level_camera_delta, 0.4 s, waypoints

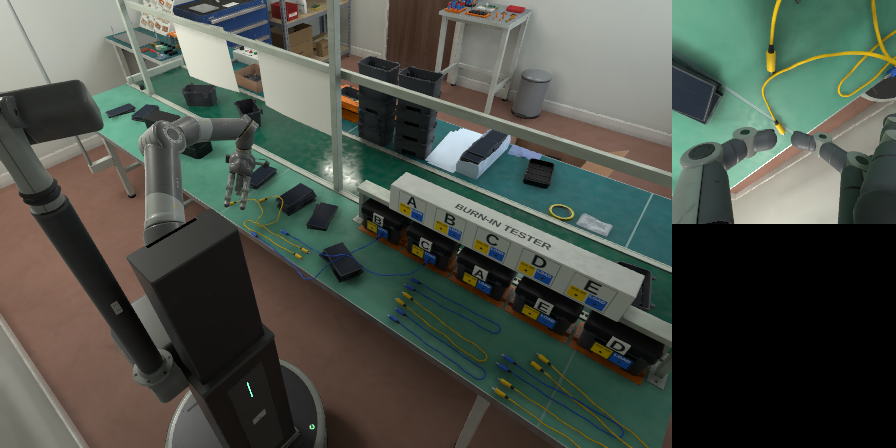R -415 1031 1346, -22 97 -3, -2 -4 -100, 16, tips 0 -21 158, 30 125 157, 0 19 160, -30 123 158. Base. Camera 1868, -2 68 74, 100 3 0

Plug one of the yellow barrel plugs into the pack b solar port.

R462503513500442502501t500500500i500499501m500500500r500502499 B500500500
